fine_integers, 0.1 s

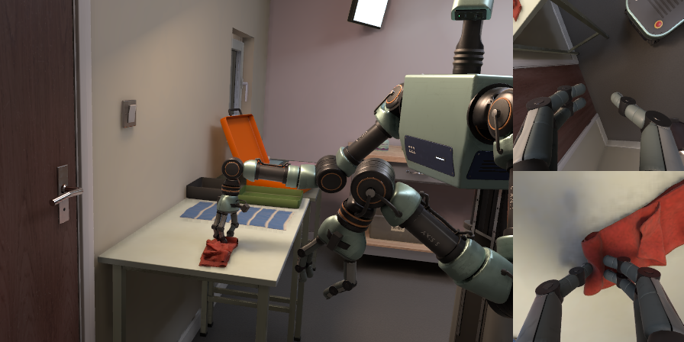R 566 -425 23, 8 7 -99, 69 71 11, 14, tips 0 -17 146, 12 15 146, -12 15 146. L 446 233 166, 24 -33 -91, -65 65 -40, 36, tips 0 27 145, 12 -26 146, -12 -26 147. Base. Camera 706 1039 538, -15 -97 -19, -99 15 5
56566,-42480,2270,11609,28691,1518,1437,0,-1685,14585,1151,1466,14563,-1151,1457,14570,44611,23340,16589,-11235,27549,-6132,3619,0,2705,14533,1152,-2632,14644,-1152,-2616,14712,0,0,0

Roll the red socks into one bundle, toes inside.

56641,-42264,1778,11649,28779,1422,0,0,-1088,14586,1151,1167,14663,-1151,1157,14670,44678,23272,16579,-11238,27556,-6119,3637,0,2725,14555,1152,-2641,14638,-1151,-2582,14704,13,-12,1
